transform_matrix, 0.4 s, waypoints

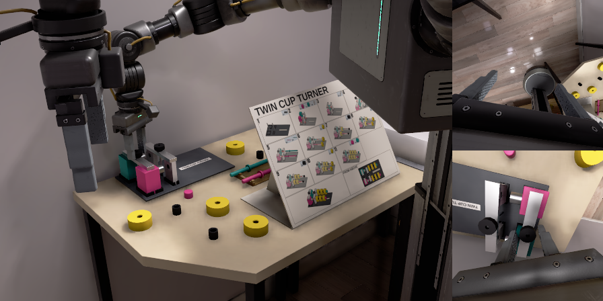R 579 -405 107, 0 0 -100, 56 83 0, 39. L 561 332 439, 0 0 -100, 0 -100 0, 110. Camera 466 846 668, -9 -90 -42, -99 12 -4
right matrix: -0.831 0.556 -0.002 0.579 0.556 0.831 0.000 -0.405 0.001 -0.001 -1.000 0.107; gripper: 0.039
left matrix: 1.000 0.000 -0.001 0.561 0.000 -1.000 0.000 0.332 -0.001 0.000 -1.000 0.439; gripper: 0.110

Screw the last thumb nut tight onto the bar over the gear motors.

right matrix: -0.946 -0.323 -0.001 0.579 -0.323 0.946 -0.001 -0.404 0.002 0.000 -1.000 0.107
left matrix: 1.000 0.000 0.000 0.560 0.000 -1.000 0.000 0.333 0.000 0.000 -1.000 0.439
